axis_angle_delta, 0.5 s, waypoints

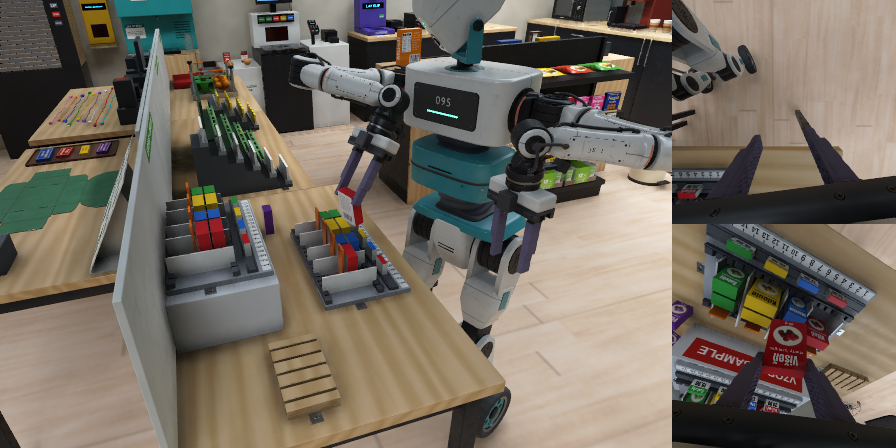R 437 -47 206, 54 -6 -84, 8 100 -2, 58. L 330 340 162, 0 0 -100, 24 97 1, 67. Base. Camera 1126 733 706, -56 -67 -49, -76 65 -3

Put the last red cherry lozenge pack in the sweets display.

right position: 2.8 7.3 -2.1; rotation: -0.06 -0.46 -0.89 19.9; gripper: 5.7
left position: 0.0 0.0 0.0; rotation: -0.78 0.62 0.12 0.6
base: 0.0 0.0 0.0
